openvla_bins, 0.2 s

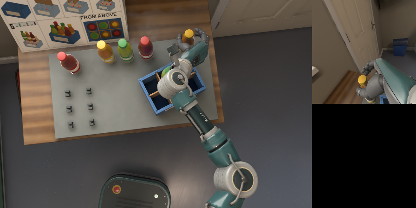R 109 -228 999, -19 -70 69, 97 -24 2, 42, tips 15 18 124, 24 75 125, 7 75 125, -10 40 66, -22 39 60. Base. Camera 1155, 0 -11 -99

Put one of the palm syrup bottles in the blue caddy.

128 129 139 128 128 128 86 128 131 128 128 125 128 128 125 128 128 128 128 128 128 128 128 128 128
